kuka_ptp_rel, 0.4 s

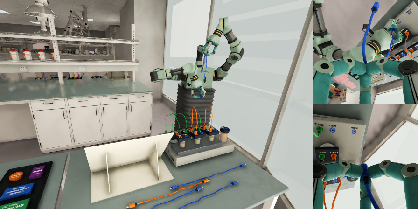R joints 94 48 -75 119 -106 96 139, 440 -132 327, 10 41 -91, 9 91 41, 8, tips 0 -14 132, 10 5 132, -9 5 132. L joints 125 -2 -54 60 -116 139 115, 379 -114 645, -5 -42 -90, 12 90 -43, 0, tips 0 8 133, 6 -4 133, -6 -4 133. Torso joints 417. Base. Camera 1535 -656 658, -93 15 -33, 14 99 4

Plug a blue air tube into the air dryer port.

R: PTP_REL {A1 0.06, A2 -0.04, A3 0.04, A4 0.19, A5 -0.04, A6 0.03, A7 0.23}
R: GRIP(0.0)
L: PTP_REL {A1 -0.02, A2 0.13, A3 0.15, A4 0.34, A5 0.02, A6 0.02, A7 0.25}
L: GRIP(13.7)
SET_base({forward 2.3, left -56.6, turn_left 9.98})
